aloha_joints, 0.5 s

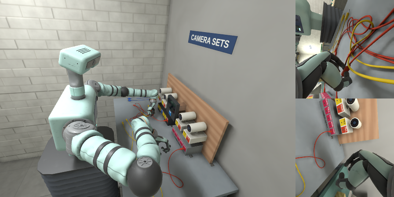R joints 87 75 -83 142 84 -113 107, 407 -245 203, 9 -48 -88, 98 18 0, 11, tips 14 22 91, 15 56 92, 6 36 62. L joints 54 44 -39 44 147 -121 -111, 527 295 36, 28 -39 -88, 82 57 1, 1, tips 15 -29 90, 15 -48 92, 5 -36 54. Torso joints 296. Base. Camera 181 -668 779, 25 84 -48, 96 -26 5
[0.951, 0.775, -0.687, 0.768, 2.565, -2.112, -1.940, 0.01, 0.015, -0.029, 0.090, 0.015, -0.048, 0.092, 0.005, -0.036, 0.054, 1.526, 1.308, -1.455, 2.478, 1.466, -1.972, 1.859, 0.14, 0.014, 0.022, 0.091, 0.015, 0.056, 0.092, 0.006, 0.036, 0.062, 0.296, 0.000, 0.000, 0.000]

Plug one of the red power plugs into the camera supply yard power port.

[0.815, 0.835, -0.605, 1.307, 2.273, -1.622, -1.479, 0.00, 0.017, -0.043, 0.082, 0.018, -0.034, 0.083, 0.005, -0.037, 0.053, 1.523, 1.304, -1.456, 2.474, 1.462, -1.970, 1.858, 0.14, 0.014, 0.022, 0.090, 0.015, 0.056, 0.092, 0.006, 0.037, 0.062, 0.297, 0.000, 0.000, 0.000]
